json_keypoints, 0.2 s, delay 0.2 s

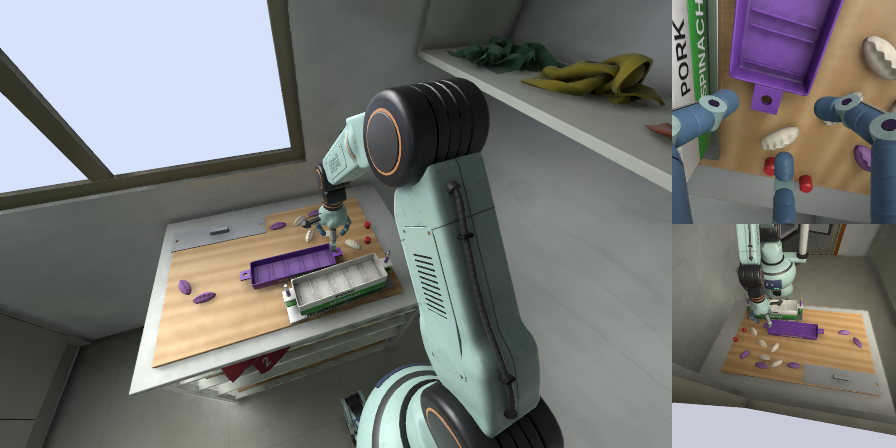R 498 42 934, -1 1 -100, 96 -30 -1, 64, tips 0 -48 147, 31 18 146, -32 18 147. Base. Camera 44 185 1552, 62 -21 -76, -32 -95 0
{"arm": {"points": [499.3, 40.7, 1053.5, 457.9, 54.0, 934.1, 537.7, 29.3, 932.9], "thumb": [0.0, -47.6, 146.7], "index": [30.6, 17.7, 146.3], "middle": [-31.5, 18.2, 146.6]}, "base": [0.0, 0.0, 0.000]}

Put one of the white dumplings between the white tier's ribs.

{"arm": {"points": [547.1, 31.0, 1040.2, 516.3, 45.6, 920.9, 573.8, 19.1, 919.6], "thumb": [0.0, -33.6, 146.2], "index": [24.1, 14.3, 145.8], "middle": [-24.4, 14.0, 146.1]}, "base": [0.0, 0.1, 0.000]}
